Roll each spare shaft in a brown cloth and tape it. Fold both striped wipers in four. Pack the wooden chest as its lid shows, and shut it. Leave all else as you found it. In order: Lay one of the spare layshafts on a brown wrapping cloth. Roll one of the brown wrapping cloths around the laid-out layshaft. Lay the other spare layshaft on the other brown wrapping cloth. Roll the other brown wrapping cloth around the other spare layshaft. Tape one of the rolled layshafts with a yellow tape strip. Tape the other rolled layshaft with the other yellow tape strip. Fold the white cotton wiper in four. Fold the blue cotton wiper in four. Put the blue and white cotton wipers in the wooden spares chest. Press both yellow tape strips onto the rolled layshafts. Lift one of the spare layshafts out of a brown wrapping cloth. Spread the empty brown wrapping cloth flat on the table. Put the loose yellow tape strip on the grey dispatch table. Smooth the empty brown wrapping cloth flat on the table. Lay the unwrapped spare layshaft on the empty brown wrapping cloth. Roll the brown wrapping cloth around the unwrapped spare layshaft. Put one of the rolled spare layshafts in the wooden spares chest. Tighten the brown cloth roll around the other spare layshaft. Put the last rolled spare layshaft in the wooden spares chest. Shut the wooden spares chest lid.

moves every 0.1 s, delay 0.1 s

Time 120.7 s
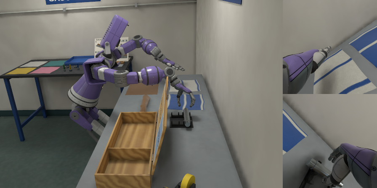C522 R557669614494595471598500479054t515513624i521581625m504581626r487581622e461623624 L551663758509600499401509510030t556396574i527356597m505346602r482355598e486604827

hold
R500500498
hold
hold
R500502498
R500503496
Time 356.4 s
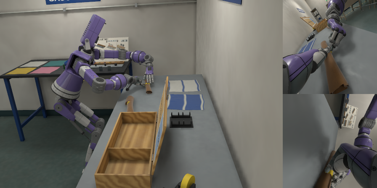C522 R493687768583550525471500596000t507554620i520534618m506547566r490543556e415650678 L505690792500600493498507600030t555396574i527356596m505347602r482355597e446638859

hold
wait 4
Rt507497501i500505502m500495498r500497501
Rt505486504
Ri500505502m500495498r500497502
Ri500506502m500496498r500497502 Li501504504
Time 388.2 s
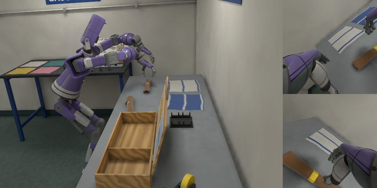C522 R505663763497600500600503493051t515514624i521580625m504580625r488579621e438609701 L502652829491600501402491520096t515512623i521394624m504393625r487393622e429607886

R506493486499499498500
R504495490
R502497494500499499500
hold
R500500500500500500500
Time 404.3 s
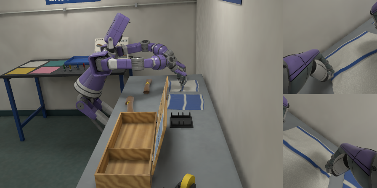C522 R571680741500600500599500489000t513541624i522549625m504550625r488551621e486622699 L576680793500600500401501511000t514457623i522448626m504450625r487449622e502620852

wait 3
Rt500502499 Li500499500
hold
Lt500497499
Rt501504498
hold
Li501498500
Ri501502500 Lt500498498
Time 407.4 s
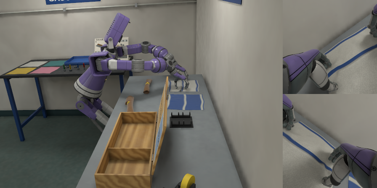C522 R569687742500600500599500489056t515511624i521582625m504582625r487583622e486625698 L577687793500600500401501511056t515488625i522417626m504418625r488417622e502623851

hold
R500503500 L500504500
R500507500e500499501 L500507500
R500509500 L500509500
R501507500 L500507500
R500505500
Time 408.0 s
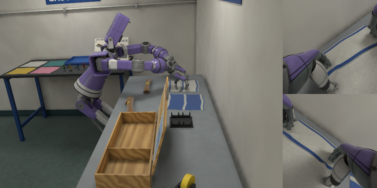C522 R569689742500600500599500489056t515511624i521582625m504582625r487583622e486625699 L577690793501600500401501511056t515489625i522417626m504418625r488417622e503624850

hold
Rt500501501
L500505500
Rt500504501i500497501m500498501r500497500 Lt500498500i499503500m500503500r500503500
Rt500509500i500492500m500492500r500492500 Lt500493500i499508500m500508500r500508500
R500505500t500511500i500488500m500488500r500488500 Lt500489500i500512500m500512500r500512500
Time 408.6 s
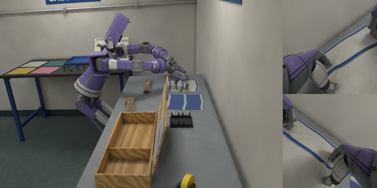C522 R569689742500600500599500489055t515512625i521580625m504581625r487581622e486625699 L577690792501600500401501511054t515488625i521419626m504419625r488418622e503624850

Rt501511500i500488500m500488500r500488500 Lt500489500i500512500m500512500r500512500
Rt501511500i500493500r500495500 Lt500489500m500510500r500505500
Rt501511500i500495500m500495500r500494500 Lt500490500i500506500m500505500r500506500
Rt501506498i500496499r500493500 Lt501495500i500504500m500503500
Rt502518495i500489497m500493498r500491500 Lt501494500
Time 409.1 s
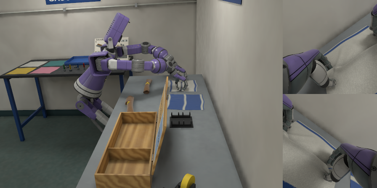C522 R569689742500600500599500489029t514523625i521567625m504567625r487568622e486625699 L576689792500600500401501511028t514476625i521433626m504434625r488432622e503624850

Rt503527491i499483495m500490497r500493500 L501506501t502488497i500507498m500504499r500507500
Rt503525492 Lt502479494i500512496m500507498r500507500
Rt501513496m500495499r500497500 Lr500506500
Rt500504499i500494499m500498500r500497500 Lt501494498i500504499m500502500
Rt499500501i500496500m500499501r500496500 Lt500504501i500499501r500502500
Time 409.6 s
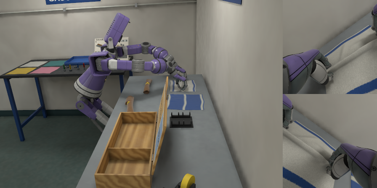C522 R569690742501600500599499489001t517541620i520557623m504558623r487558622e486625699 L577690793501600500401501511001t516458620i521443623m504441623r488441622e503625850

Rt499497501i501497500 Lt499507503i500498502m500498502r500502500
Rt499496502i501498500m500499501r500497500 Lt499507503i500497502
Rt499496502i500499501r500497500 Lr500502500
Rt499497502i500500501 Li500498501m500500501r500502500
Rt499496502 Lr500502500
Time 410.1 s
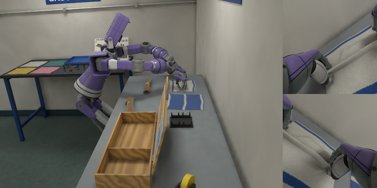C522 R569690742501600500599499489004t516537622i521555624m504557624r487554622e486625699 L577690793501600499401501511007t515464623i521442624m504441624r488443622e503625850

Rm500499501r500498499 Lt500503501
Lr500501500
Rr500498500 Lt500503501
Lr500501500
Rt500502500i500498500m500498500 Lt500499500i500501500m500501500
Rt501511496i500492497m500496498r500499500 Lt501490497i500506498m500503499
Rt502522491i499486495m500493497 Lt502480492i499512496m500506498
Rt503526488i499484493m500491496r500498500 Lt503475489i499514494m500508497r500501500
Li499513495
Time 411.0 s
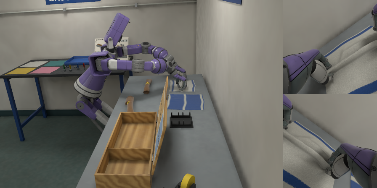C522 R569690742501600500599499489000t516539623i521553624m504554624r487551622e486625699 L577690793501600499401501511000t516459622i521446623m504445623r488446622e503625850

Lr500501500
Rt502524488i496484493m501493497r500499500 Lt503478490i499514495m501504499r500502500
Lt503477489i499515494m501505498
Rr500499500 Lr500502500
Rt502524489i493486494m500494497 Li500516494m500505498r500502500
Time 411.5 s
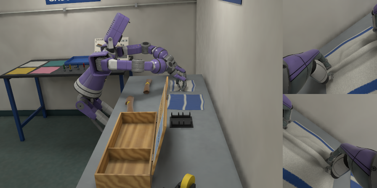C522 R569690742501600500599499489000t517541622i527551624m504551624r487549622e486625699 L577690792501600499401501511000t515459622i519445624m504448623r488448622e503625850

R500502500r500499500 L500502501t504476489
R500499500t502524489i494485493 L500499501
R500496499t504524489i498481492m501493497r500499500 L500495500t504475488i502516493m501506498
R501491499 L500491500i502517493r500501500
R501487500 L500487500t504475488
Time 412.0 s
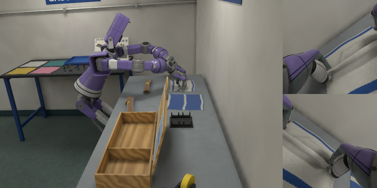C522 R569689742500600500599500489000t515542622i520554626m503551624r487548622e486624699 L577689792501600500401501511000t516458623i522446625m504448624r488450622e502624851

R501485500t504525488i499479491m502492497 L500485500t502475488m500507497
R501484500 L500484500r500501500
R501485499 L500485500
R501486500t503526487m501491496 L500486500t502475488r500501500
R501488500 L500488500
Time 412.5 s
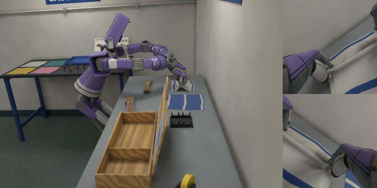C522 R570682742500600500599500489000t516541623i521553626m504551625r487547622e485621699 L577682793501600500401501511000t517458623i526447625m504449624r488451622e502621851

R501490500 L500491501m500507497
R500494500 L500494501r500501500
R500497500t503527487 L500497500i493517493
Ri498479490
Lt502474488
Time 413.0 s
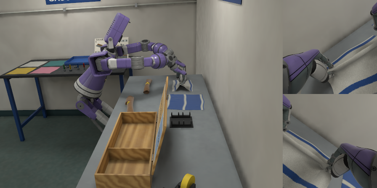C522 R570677742500600500599500489000t516541623i521554626m505550625r487547622e485619699 L577678793501600500401501511000t517457623i527447625m504450624r488452622e502619852

Lm501507497
Lt502474487
L500500500m501508496
hold
R500498500 L500498500
R501496499 L501496501
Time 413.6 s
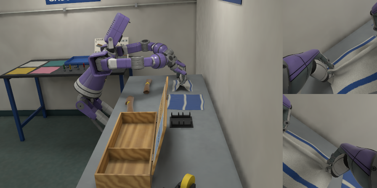C522 R570677742500600500599500489000t516541623i522553626m505551625r487547622e485619699 L577677793500600500401500511000t517456623i528448625m503450625r488453622e502619852

R502492499500500499500 L501492501e500494499
R502489498 L502489501500500499500e499491500
R503485498500500499500 L502485501
R504483498500500499500 L503484501500500499500
R504482498500500499500 L504481501
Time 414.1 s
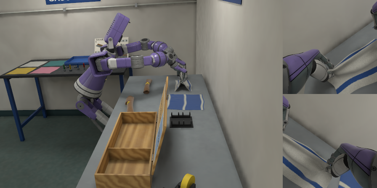C522 R571671741502600500599498489000t516541623i522553626m505551625r487547622e485617699 L578671793502600500401502511000t517456623i528448625m503450625r488453622e501615852

R504483498500500499500 L504483501500500499500
R505482497500500498500 L504482501500499498500
R505483498499500498500 L505482501500500497500
R506483498499500498500 L505482500500500497500
R506483498499500497500 L506484500500500498500
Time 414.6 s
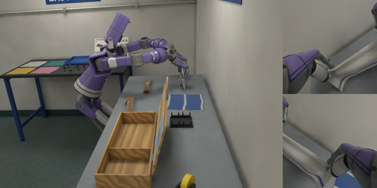C522 R574663740504600499599496489000t516541623i522554626m505551625r487547622e485614699 L580663793505600500401505511000t517456623i528448625m503450625r488453622e501613851

R506484498 L506485500500500498500
R505486498500500498500 L505486500500500498500
R505488498500500498500 L504488500499500498500
R504491498 L504492500
L503496501500500499500
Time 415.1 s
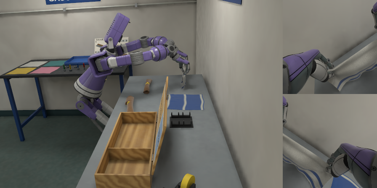C522 R577655740508600499599492489000t516541623i522554626m505551625r487547622e485612701 L582656793508600499401508511000t517456623i528448625m503450625r488453622e501610850

L501499501
R500500499
hold
hold
hold
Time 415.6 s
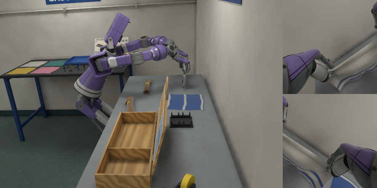C522 R577655740508600499599492489000t516541623i522554626m505551625r487547622e485611701 L583655793509600499401509511000t517456623i528448625m503450625r488453622e501610850

hold
hold
hold
hold
hold
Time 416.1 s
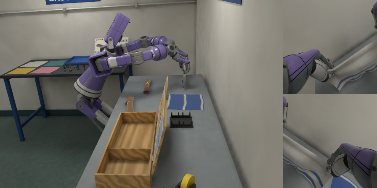C522 R577655740508600499599492489000t516541623i522554626m505551625r487547622e485611701 L583655793509600499401509511000t517456623i528448625m503450625r488453622e501610850

hold
hold
hold
hold
R496500500 L496501501e498497504
R492500500 L492501502e497495507
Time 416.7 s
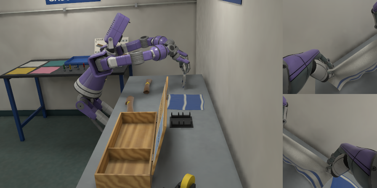C522 R577655740508600499599492489000t516541623i522554626m505551625r487547622e485611701 L583655793509600499401509511000t517456623i528448625m503450625r488453622e501610850

R486500501 L486499503
R482500502 L482499504
R477499503 L477499504
R474499503 L474500504
R472499503 L472500505
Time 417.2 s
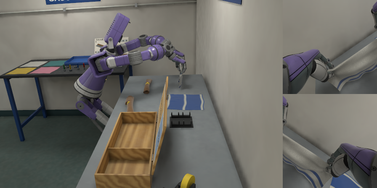C522 R567654741509600499599491489000t516541623i522554626m505551625r487547622e481609694 L573654794509600499401509511000t517456623i528448625m503450625r488453622e498607858

R472500504e487493486 L472500505e493495517
R472501504 L472501505e492493516
R472500504500500501500 L472501505500500502500
R473501503501500503500 L473502505500500503500
R473501503501500504500 L473502505501500504500
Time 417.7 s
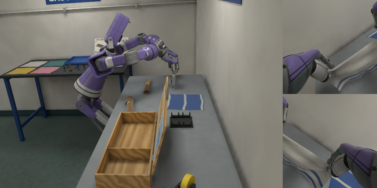C522 R554654743509600499599491489000t516541623i522554626m505551625r487547622e476607689 L560654795508600499401508511000t517456623i528448625m503450625r488453622e494605864

R473502503501500504500 L473502505501500504500
R473502504500500504500 L473502504501500504500
R475502503500500504500 L476503504501500504500e494496509
R479502503500500504500 L479504504501500504500e495496507
R484502502 L484503503
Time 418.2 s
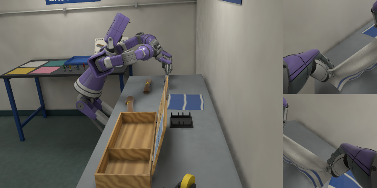C522 R540655744502600500599498489000t516541623i522554626m505551625r487547622e472606684 L546656797502600500401502511000t517456623i528448625m503450625r488453622e491604870

R489501501501500502500 L489502502500500502500
R493501500 L494502501
hold
hold
hold
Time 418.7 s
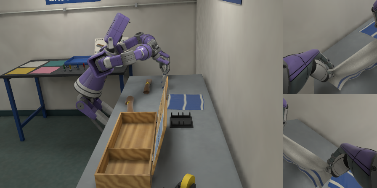C522 R537655744500600500599500490000t516541623i522554626m505551625r487547622e471606683 L543656797501600500401501511000t517456623i528448625m503450625r488453622e490604871

R501502500 L500502501
R501504500 L501503500
R502507499 L502506500
R503510499 L503507500
R504512499 L504509500
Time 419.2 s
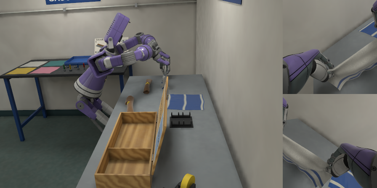C522 R538657744500600500599500489000t516541623i522554626m505551625r487547622e471607683 L543658797500600500401500511000t517456623i528448625m503450625r488453622e490604871

R504513499 L505510500
R503512499 L504509500
R502511499 L503508500
R501509499 L502506500
R501507499 L502505500
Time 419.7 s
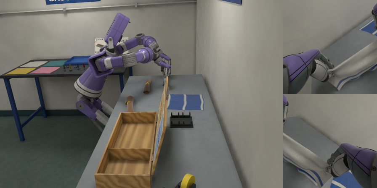C522 R539663744500600500599500489000t516541623i522554626m505551625r487547622e472610683 L545662797500600500401500511000t517456623i528448625m503450625r488453622e492607870

R500504500
hold
hold
hold
R501502499 L500503501
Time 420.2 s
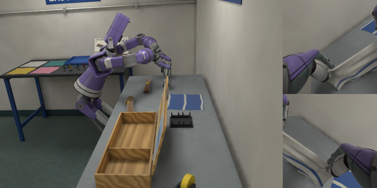C522 R539664744500600500599500489000t516541623i522554626m505551625r487547622e472610683 L546662797500600500401500511000t517456623i528448625m503450625r488453622e492607870

R501504499500500501500 L501505500500500501500
R502507499 L502508500500500502500
R503510499500500502500 L503509500500500502500
R504512499500500503500 L504511500501500503500
R505512499500500503500 L505512499501500503500
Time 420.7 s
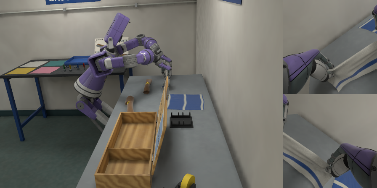C522 R540667744498600500599502489000t516541623i522554626m505551625r487547622e473611684 L546666797498600500401498511000t517456623i528448625m503450625r488453622e493609869

R506512498501500504500e505502505 L506513499500500504500e503502495
R507512498501500505500 L508512499500500505500
R509511498501500505500 L510510499501500505500
R510510498501500505500 L510510499501500505500
R510511498501500505500 L511511498501500505500
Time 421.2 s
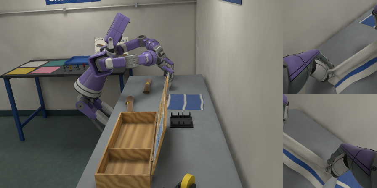C522 R544673743489599501599511490000t516541623i522554626m505551625r487547622e477614687 L550672796489599501401489511000t517456623i528448625m503450625r488453622e496611865

R510510499501500505500 L511511499501500505500
R510509498501500505500 L510510499501500505500
R509509498501500505500 L510509499500500505500
R509509498501500505500 L510509498500500505500
R509509498501500505500 L510509499501500505500
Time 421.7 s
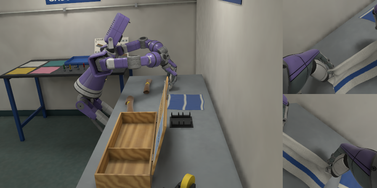C522 R549678743480598503597520490000t516541623i522554626m505551625r487547622e480616691 L555677796480598502403479511000t517456623i528448625m503450625r488453622e499615860

R509509498500500505500 L509509499501500505500
R508509498500500505500 L509509499501500505500
R508509499501500505500 L510509499501500505500
R509508498501500505500 L510509499501500505500
R508507498500500505500 L508508498500500504500
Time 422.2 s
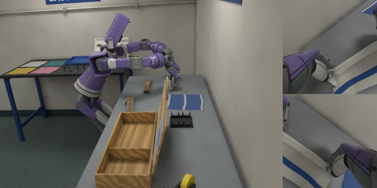C522 R553682743471596503595529490000t516541623i522554626m505551625r487547622e484620697 L560682795470595503405470510000t517456623i528448626m503450625r488453622e501618853

R506506499500500504500 L506507499500500503500
R504505499501500503500 L505505500501500503500
R503503499501500502500 L504503500
L502502499500500501500
L501500500
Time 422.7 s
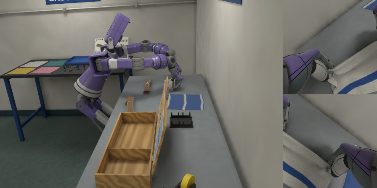C522 R555684742466594504593534490000t516541623i522554626m505551625r487547622e486621700 L562684795466594504407466510000t517456623i528448626m503450625r488453622e503620849

hold
hold
R501500499
R502500499 L501500500
R503501500 L503501500
R505502499 L506502500
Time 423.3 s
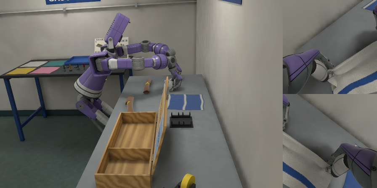C522 R555684742466594504593534490000t516541623i522554626m505551625r487547622e486622701 L562684795466594504407466510000t517456623i528448626m503450625r488453622e503621849

R507502499 L509502499
R509502498 L512502498
R510502498 L514503498
R511503498 L514503498
R510503498 L513503499
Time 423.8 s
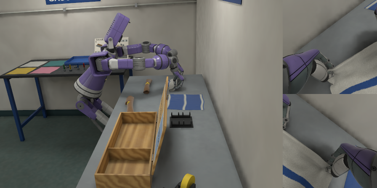C522 R560685742466594504593534490000t516541623i522554626m505551625r487547622e489623705 L568685794466594504407466510000t517456623i528448626m503450625r488453622e504623843

R509502498 L510502499
R506501499 L507502499
R504501499 L504501499
hold
L501500501
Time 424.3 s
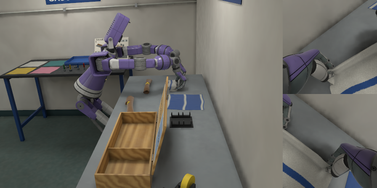C522 R563686741466594504593534490000t516541623i522554626m505551625r487547622e490624708 L572686794466594504407466510000t517456623i528448626m503450625r488453622e505625839

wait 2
Li491517492
Rt501520491i497485493m499496497r500504500 Lt501482491i492513494m501503497r499497500
Rt500502498i498500498m499507500r500513501 Lt499500498i493499498m501492500r499487501
Rt499486501i499513499m499513500r500518501 Lt499517502i496488500m501486501r499482501
Rt499482502i501515500m500518501r500517500 Lt499521502i498486499m500487500r500483500
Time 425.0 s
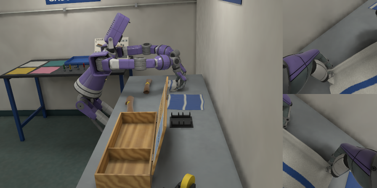C522 R563686741466594504593534490000t516542623i520556626m504552624r487552622e490624708 L572686794466594504407466510000t516455622i524445626m504448624r487449622e505625839

Rt499482502i501515500m500515501 Lt499521502i498485500m500486501r501489499
Rt499492501i500506500m500508501r500506499 Lt499509501i499493500m500492501r501494499
Rt500498500m500502500 Lm500496501
Lt500499500i500501500
Ri500499500
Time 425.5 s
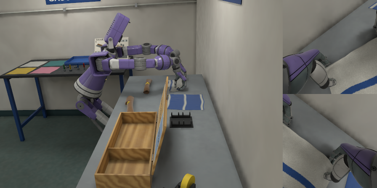C522 R563686741466594504593534490031t515524624i521570626m504570626r487570622e490624708 L572686794466594504407466510031t515477625i521430625m504430626r488430622e505625839

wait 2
R503499500499500499500 L504498499500500498500
R506497499499500497500 L508496498500500496500e500494496
R509495499499500496500 L511492498499500493500
R510493498500501494500 L511487498498501491500
R508489499499500493500 L506479498498504490500
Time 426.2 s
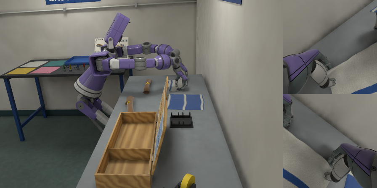C522 R567684741471596503595529490031t515524624i521569626m504570625r487570622e490624708 L576683794475597503404474511030t515476624i521430625m504431626r488430622e504622839

R504484498499500492500 L501473498498507491500
R500480498499500492500 L498473496498509492500
R498478495499500492500 L497477495498510493500
R497478493499500493500 L496483494498512495500
R496479490499500494500 L495486493498513497500
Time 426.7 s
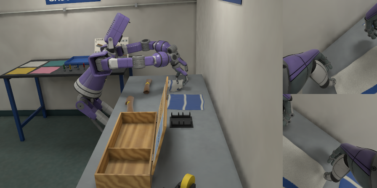C522 R568676740484599502598517489031t515524624i521569626m504570625r487570622e487619703 L576672792488599503404487524030t515476624i521430625m504431626r488430622e503617846

R494482487499500495500 L494487492498513498500
R491485485500500497500 L492488491498513498500
R489487483500500497500e485489481 L492489490498513497500
R488489483500500497500e485492481 L491490489498513497500
R487490483499500497500e484494481 L490492488499513497500
